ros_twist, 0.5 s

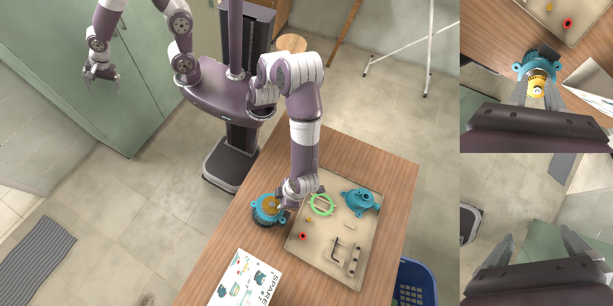R 324 -430 353, 32 -29 -90, 54 -73 42, 94. L 358 428 239, 4 -6 -100, 92 40 1, 34. Base. Camera 598 372 1004, -37 -25 -89, -50 87 -3

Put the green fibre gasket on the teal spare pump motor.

right_twist: {linear: {x: 0.000, y: 0.000, z: 0.000}, angular: {x: 0.00, y: 0.00, z: 0.00}}
right_gripper: {position: 0.094}
left_twist: {linear: {x: -0.040, y: 0.058, z: -0.035}, angular: {x: -0.18, y: 0.01, z: 1.16}}
left_gripper: {position: 0.034}
cmd_vel: {linear: {x: 0.000, y: 0.000}, angular: {z: 0.000}}
